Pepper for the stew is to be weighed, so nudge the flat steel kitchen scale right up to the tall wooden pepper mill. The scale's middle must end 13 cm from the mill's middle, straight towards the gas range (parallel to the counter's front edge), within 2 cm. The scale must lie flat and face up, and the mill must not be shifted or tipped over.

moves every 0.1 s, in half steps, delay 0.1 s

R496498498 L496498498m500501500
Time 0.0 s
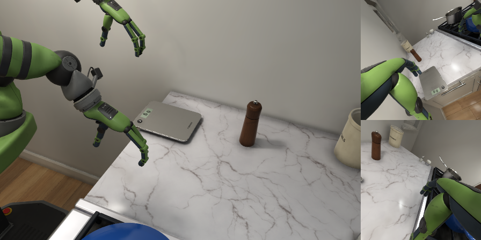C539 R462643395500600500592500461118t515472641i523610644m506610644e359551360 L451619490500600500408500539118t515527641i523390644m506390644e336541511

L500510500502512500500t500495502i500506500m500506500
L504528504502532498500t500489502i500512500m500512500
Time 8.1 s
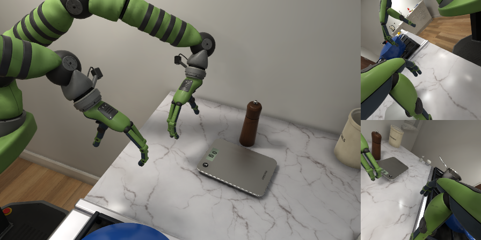C539 R462643395500600500592500461118t515472641i523610644m506610644e359551361 L506662447512599493554499584118t515528641i523390644m506390644e429573471

hold
L496496498
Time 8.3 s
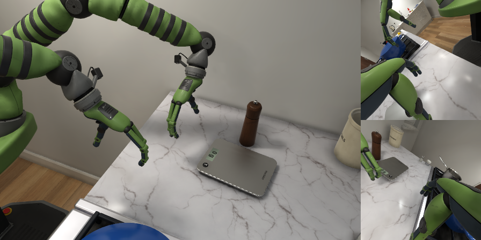C539 R462643395500600500592500461118t515472641i523610644m506610644e359551361 L506662447512599493555499584118t515528641i523390644m506390644e429573471

hold
hold
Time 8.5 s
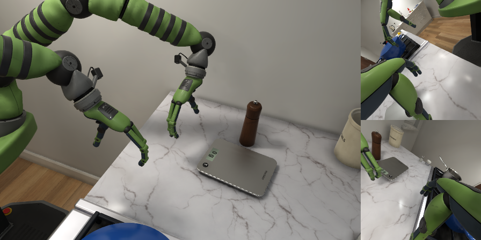C539 R462643395500600500592500461118t515472641i523610644m506610644e359551361 L506661447512599493555499584118t515528641i523390644m506390644e429573471

hold
hold
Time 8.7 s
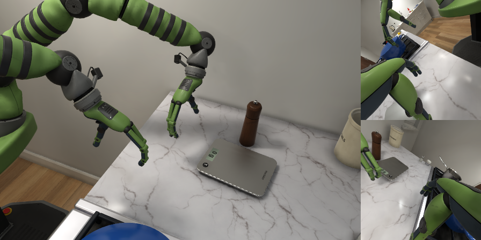C539 R462643395500600500592500461118t515472641i523610644m506610644e359551361 L506661447512599493555499584118t515528641i523390644m506390644e429572471

hold
hold
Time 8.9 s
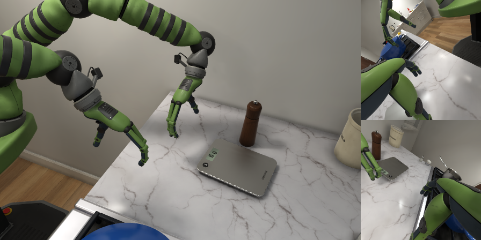C539 R462643395500600500592500461118t515472641i523610644m506610644e359551361 L506661447512599493555499584118t515528641i523390644m506390644e429572471

done
